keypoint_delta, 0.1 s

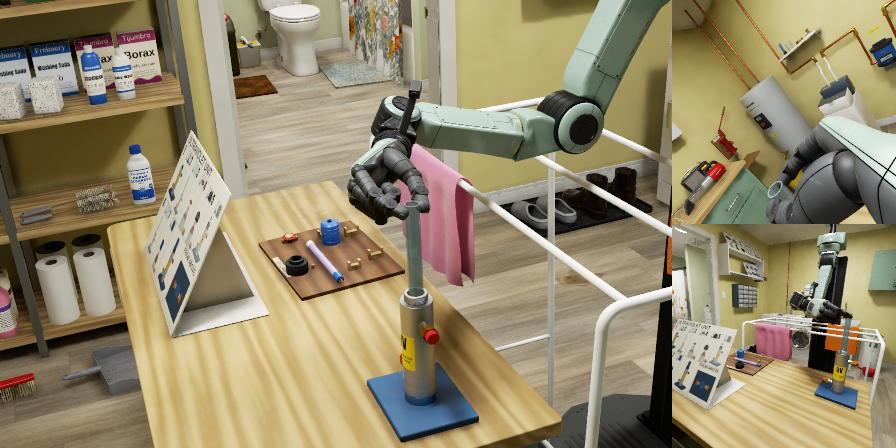R 68 488 1097, 46 29 -84, -88 0 -48, 6, tips 21 39 148, 22 75 150, 8 54 76, -14 52 67. Camera 830, -3 42 91, 100 8 0

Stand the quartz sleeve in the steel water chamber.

R500533500494500497505500503t502513496i501485495r500500500
